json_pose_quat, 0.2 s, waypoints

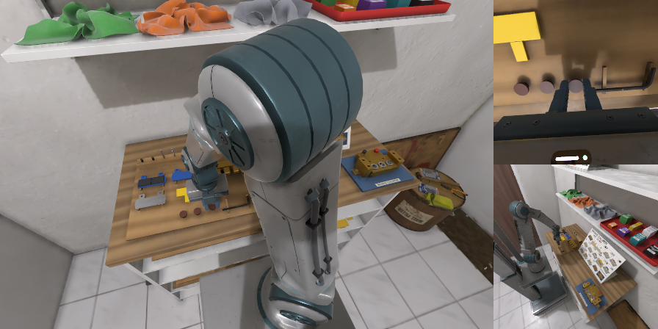R 352 149 36, 0 0 -100, -3 -100 0, 22. Base. Head -15 49. Camera -1 130 610, 64 -17 -75, -26 -96 0
{"arm": {"position": [0.352, 0.149, 0.036], "rotation": [0.001, -1.000, 0.016, 0.000], "gripper": 0.022}, "base": [0.000, 0.000, 0.000], "head": [-0.266, 0.848]}

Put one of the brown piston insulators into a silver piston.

{"arm": {"position": [0.358, 0.112, 0.050], "rotation": [0.001, -0.999, 0.047, 0.000], "gripper": 0.000}, "head": [-0.263, 0.848]}
